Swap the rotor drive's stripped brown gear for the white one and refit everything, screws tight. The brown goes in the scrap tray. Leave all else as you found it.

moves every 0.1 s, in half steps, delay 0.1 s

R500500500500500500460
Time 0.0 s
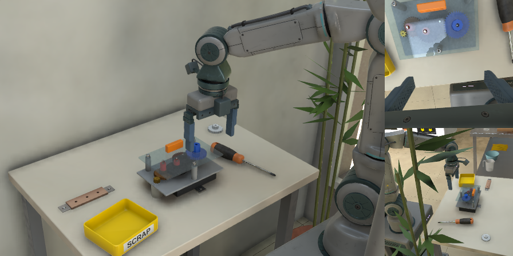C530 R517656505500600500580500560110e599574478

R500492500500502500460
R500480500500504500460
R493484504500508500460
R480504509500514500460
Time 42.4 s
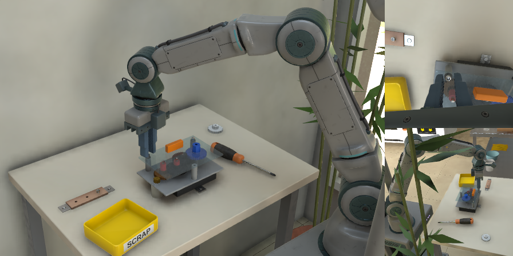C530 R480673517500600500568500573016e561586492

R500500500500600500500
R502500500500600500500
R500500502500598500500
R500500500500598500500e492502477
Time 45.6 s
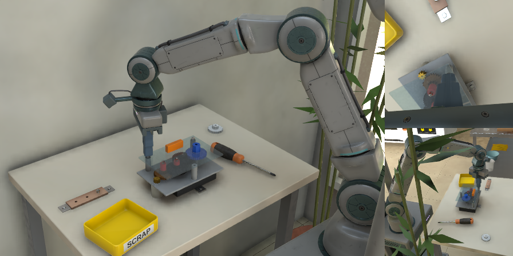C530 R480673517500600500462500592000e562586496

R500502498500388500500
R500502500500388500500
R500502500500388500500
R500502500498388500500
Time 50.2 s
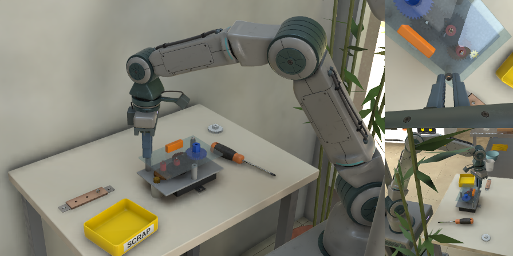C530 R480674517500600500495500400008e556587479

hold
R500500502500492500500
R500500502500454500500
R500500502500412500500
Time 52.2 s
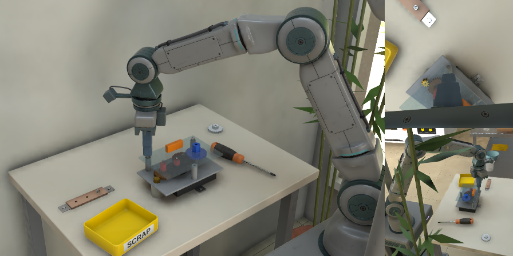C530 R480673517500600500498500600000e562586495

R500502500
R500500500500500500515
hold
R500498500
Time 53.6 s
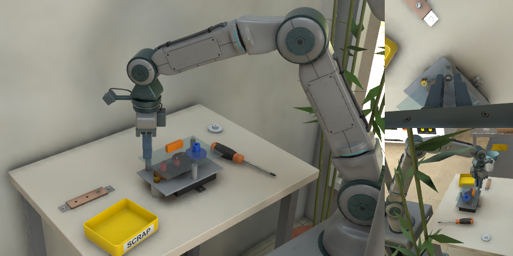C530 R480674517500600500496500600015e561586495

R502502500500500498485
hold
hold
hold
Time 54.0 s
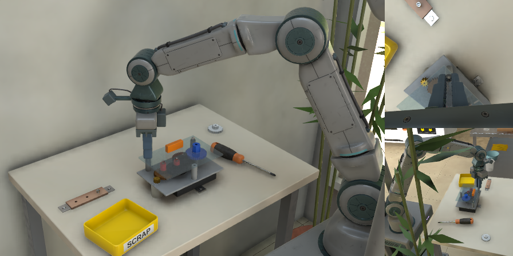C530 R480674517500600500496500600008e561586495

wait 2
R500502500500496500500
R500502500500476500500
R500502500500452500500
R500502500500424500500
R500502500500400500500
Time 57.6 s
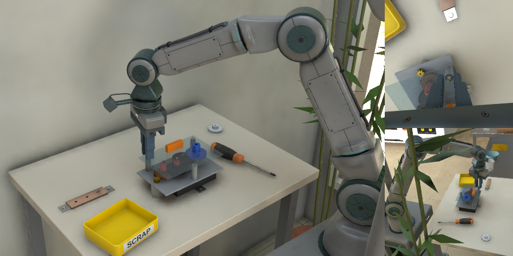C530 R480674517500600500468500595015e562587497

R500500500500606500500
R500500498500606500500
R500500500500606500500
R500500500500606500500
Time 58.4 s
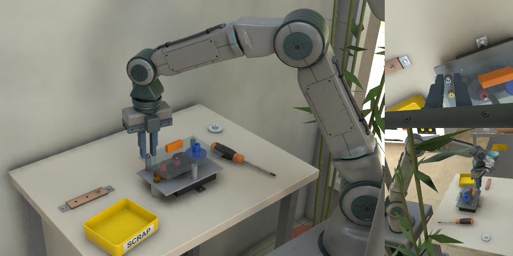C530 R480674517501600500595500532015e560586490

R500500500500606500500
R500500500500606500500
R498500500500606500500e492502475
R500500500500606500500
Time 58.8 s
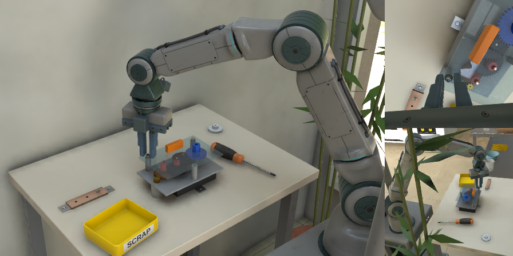C530 R480674517500600500590500456015e559586487

R500500500500606498500
R500500500500606498500
R500500500501606498500
R502500500502600500500
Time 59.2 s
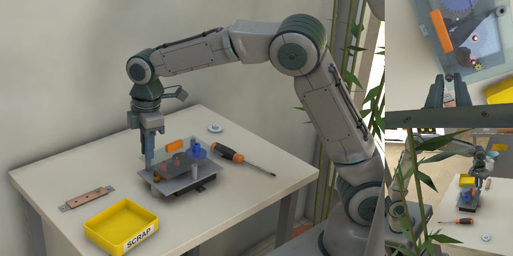C530 R480674517500600500533500405015e557587482

R500498500500564500500
hold
R500500500
hold
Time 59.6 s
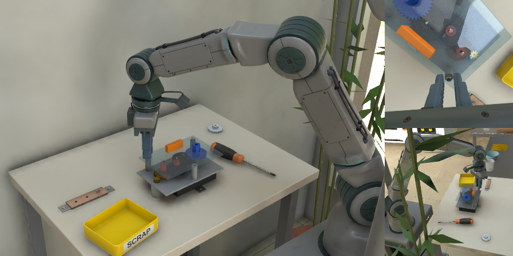C530 R480674517500600500495500400015e556587480

R500500500500492500485
R500500500500454500500
R500500500500412502500
R500500500500392502500
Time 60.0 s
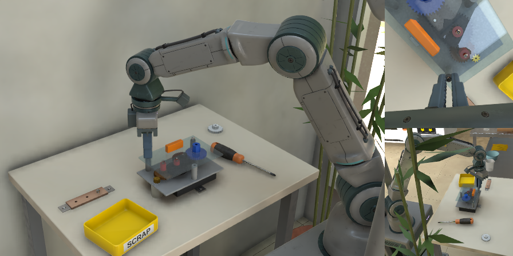C530 R480674517500600500518500402008e556587481

R500500500500388500500
R500500500500386500500
R500500500500386500500
R500500502498388500500
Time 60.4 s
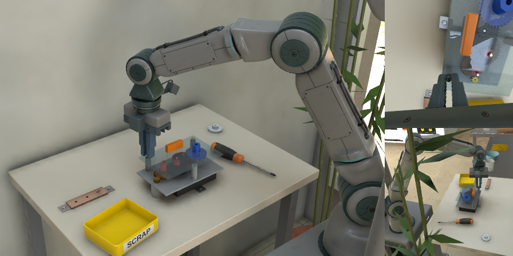C530 R480674517500600500585500447008e558587485

R500500502498388500500
R500500502500388502500
R500500500500386502500
R500500500500386500500
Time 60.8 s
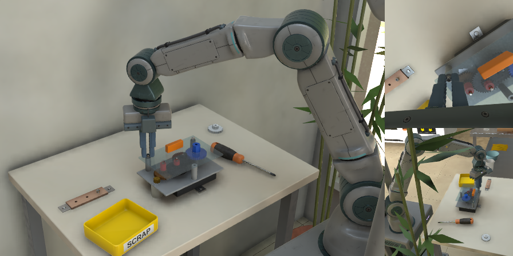C530 R480674517500600500596500527008e560586489

R500500500500388500500
R500500500500388500500
R500500500500388500500
R500500500500388500500
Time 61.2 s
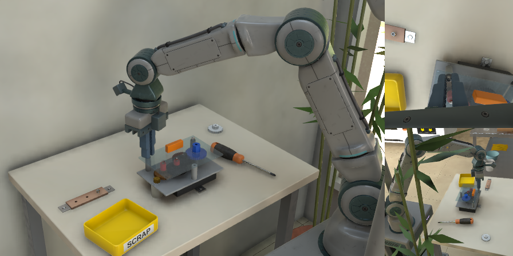C530 R480674517500600500545500589008e561586493

R500500500498388500500
R500500500498386500500
R500500500500386500500
R500500500500388500500
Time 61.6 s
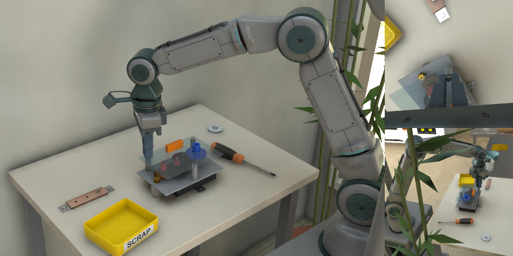C530 R480674517500600500464500593008e562586497

R500500500500388500500
R500500502498388500500
R500500502498388500500
R500500502500386500500
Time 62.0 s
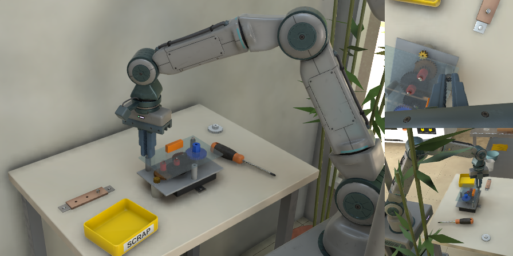C530 R480674517500600500407500537008e563587501

R500502500500386500500
R500502500500388500500
R500502500500388500500
R500502500498388500500
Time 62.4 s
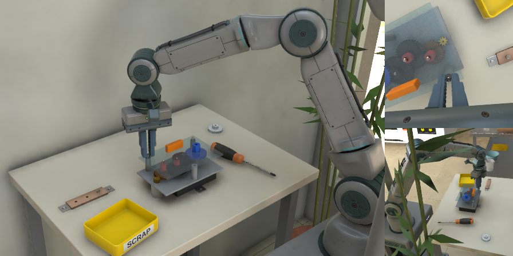C530 R480674517500600500410500456008e564588506

R500502500498402500510
R500502500500478500507
R500500500500562500500
R500500500500606500500
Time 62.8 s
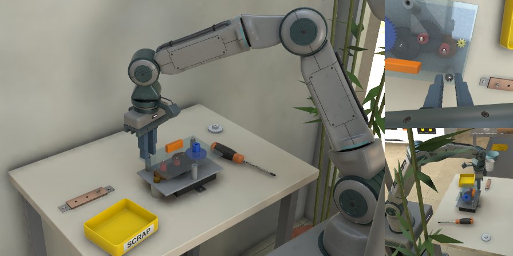C530 R480674517500600500434500425015e565589509

R500500500500614500500
R500498500502614500500
R500498500502612500500
R500500500500612500500
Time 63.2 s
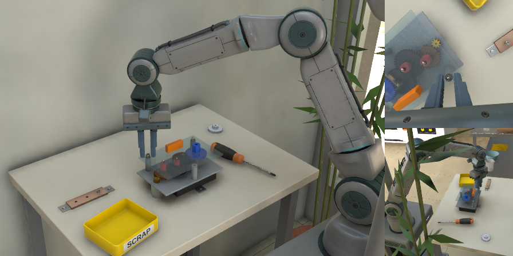C530 R480674517501600500400501499015e564588504

R500500500500614500500
R500500500502614500500
R500498500502612500500
R502500500500612500500
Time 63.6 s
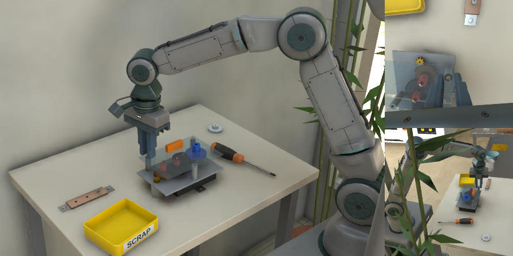C530 R480674517501600500432500573015e562587500

R500500500500612500500
R500500500500612500500e494498475
R500500500500612500500
R500500500500612500500
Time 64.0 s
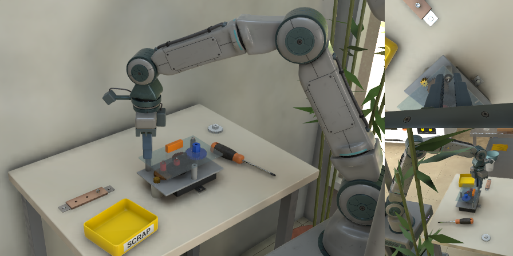C530 R480674517500600500508500600015e561586496

R500500502502614500500
R500498500502614500500
R500498500500612500500
R500500500500612500500
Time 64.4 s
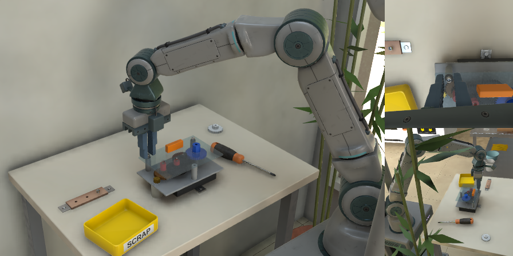C530 R480674517500600500579500561015e560586491

R500500500500612500500
R500500498500612500500
R500500500500614500500
R500500500500614500500
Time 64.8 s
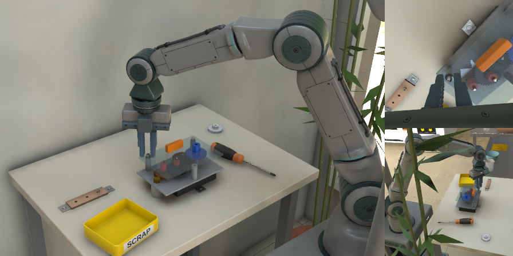C530 R480674517500600500598500483015e559586488

R500500500500612498500
R502500501500612498500
R500500502500612500500
R500500500500612500500
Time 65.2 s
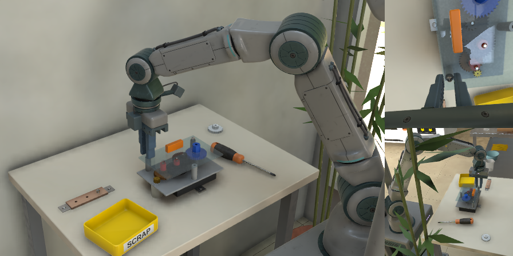C530 R480674517501600500553500415015e558587484

R500500498500606500500
R500502500500566500500
R502500500500524500500
hold
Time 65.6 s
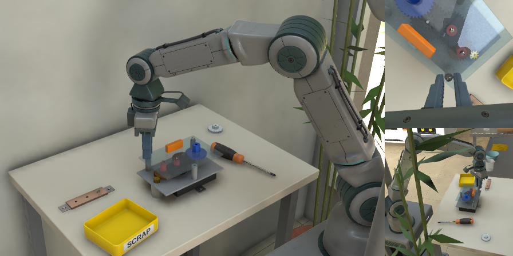C530 R480674517500600500496500400015e556587481

hold
R500500500500454500485
R500500502500408500500
R500500502500388500500
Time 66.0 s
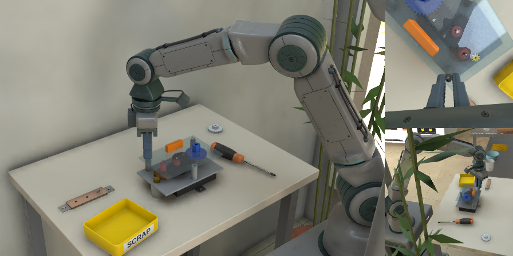C530 R480674517500600500517500402008e557587481

R500498502500386502500
R500498502500388502500
R500498502500388502500
R500498502500388500500
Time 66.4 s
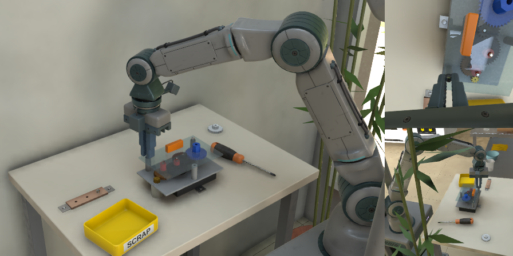C530 R480674517500600500584500446008e558587485

R500498502500386500500
R500498502500386500500
R500498502500388502500
R500498502500388502500
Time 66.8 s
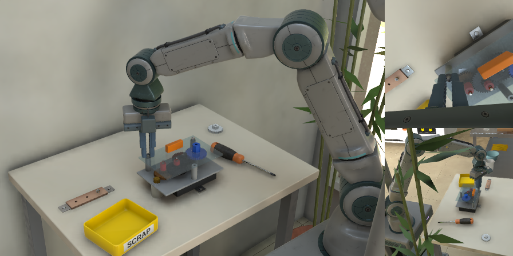C530 R480674517501600500596499527008e560586489

R500498502500388500500
R500500502500388500500
R500500502500388500500
R500500502500386500500
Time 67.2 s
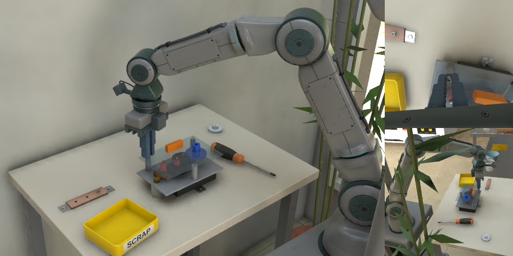C530 R480674517500600500545500589008e561586493

R500500500500386500500
R500500500500388500500e503500512
R500500500500388500500
R500500500498388500500
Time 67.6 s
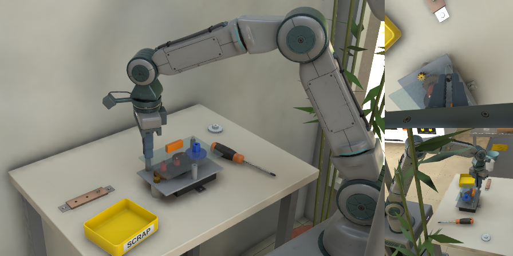C530 R480674517500600500464500593008e562586497

R500500500498386500500
R500500500500386500500
R500500500500388500500
R500500500500388500500
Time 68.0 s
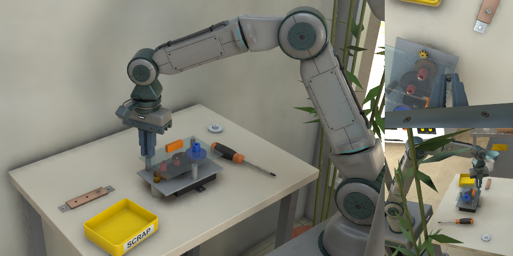C530 R480674517500600500407500536008e563587501

R502500500498388500500
R502500500498388500500
R502500500500388500500
R502500500500386498500
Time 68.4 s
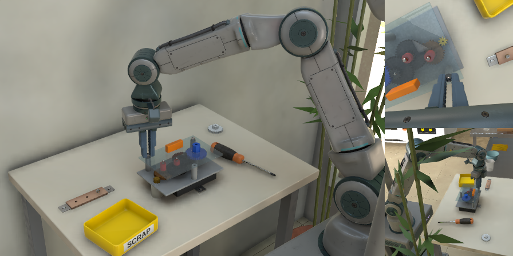C530 R480674517500600500410500456008e564588505

R502500500500402498510
R502500500500480500507
R502500500500564500500
R500500498500604500500
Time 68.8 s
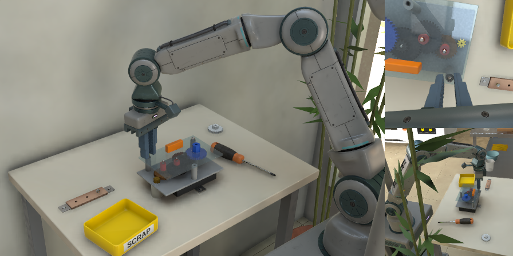C530 R480674517500600500433500426015e565589509

R500500500500612500500
R500500500500614500500
R500500500500614500500
R500500500502612500500
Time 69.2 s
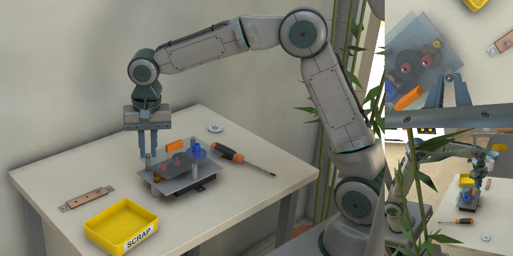C530 R480674517500600500400500499015e564588504

R500498502502612500500
R500498500500612500500
R500500500500612500500
R500500500500612500500
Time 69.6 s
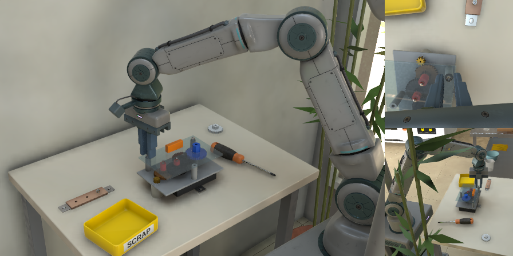C530 R480674517500600500432501573015e563587500

R500500500502614500500
R500500500502614500500
R500500500500612500500
R500500500500612500500
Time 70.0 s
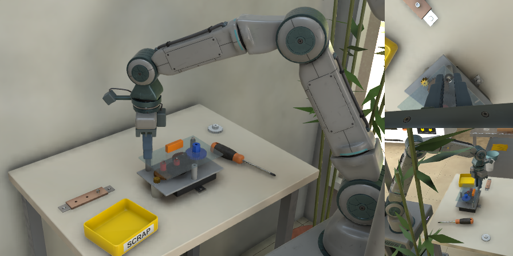C530 R480674517500600500508500600015e562586496

R500498500500612500500
R500498500500612500500
R500500500500614500500e492500475
R500500500500614500500
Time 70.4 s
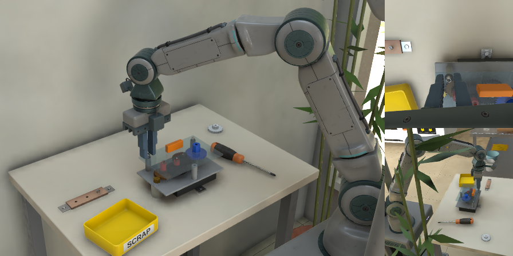C530 R480674517500600500579500561015e561586492

R500500500500612500500
R502500501500612500500
R500500500500612498500
R500500500500612498500
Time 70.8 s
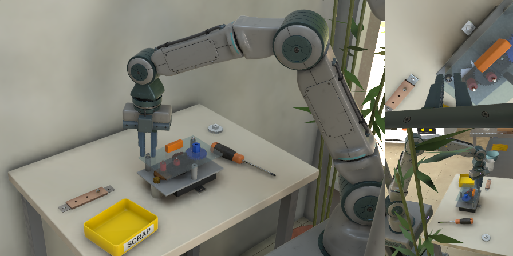C530 R480674517500600500598500482015e559586487

R500500500500612500500
R502500500500612500500
R500500500500614498500
R500502500500614498500
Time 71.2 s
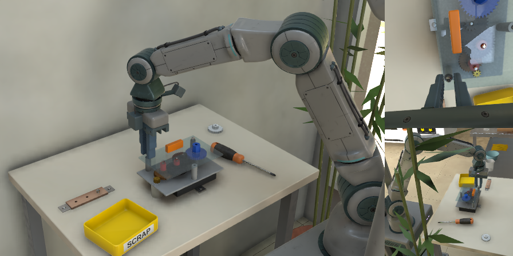C530 R480674517500600500553500415015e558586484

R500500500502604500500
R500500500502566500500
hold
R500500502500504500500
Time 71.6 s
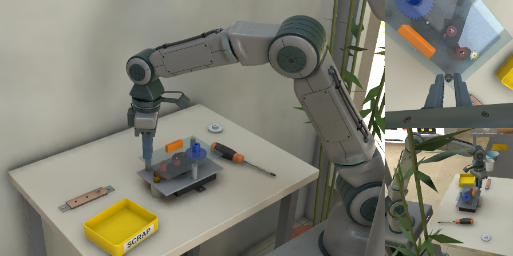C530 R480674517500600500495500400015e556587480

hold
R500498500500492500485
R500500500500452500500
R500500500500412500500
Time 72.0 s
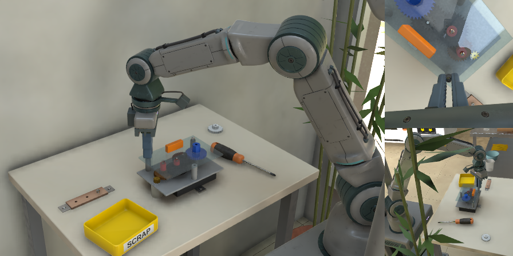C530 R480674517500600500501500400008e556587480

R500500500498392500500
R500500500498388500500
R500500500500386502500
R500500500500386502500
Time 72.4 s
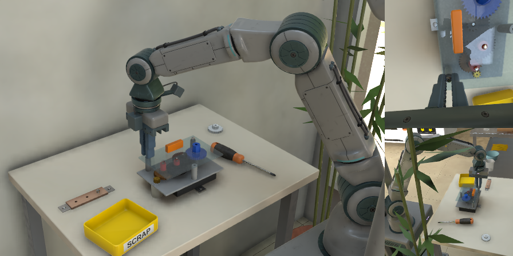C530 R480674517501600500572500430008e558587484

R500500500500388500500
R500500500500388500500
R500500502498388500500
R500500502498388500500
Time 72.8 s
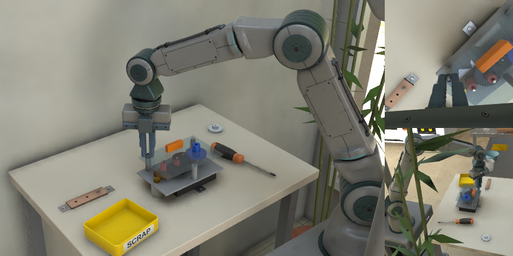C530 R480674517500600500600500506008e559586488

R500500502500388500500
R500500500500386502500
R500500500500386500500
R500500500500388500500
